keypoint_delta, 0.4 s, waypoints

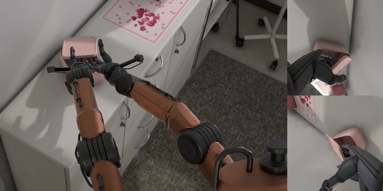R -63 1187 1048, -57 -36 74, -22 93 29, 81, tips 13 -32 89, 18 110 90, 3 111 91, -11 111 87. L -132 1237 1049, -19 0 98, -8 -100 -1, 43, tips 13 -12 104, 17 -67 105, 3 -67 106, -11 -68 102. Camera 1365, 7 81 59, 100 -8 0

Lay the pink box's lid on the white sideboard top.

R500500500t500500500i500500500m500500500r500500500 L502504518494497500495506499t500499501i500500500m500500500r500500500
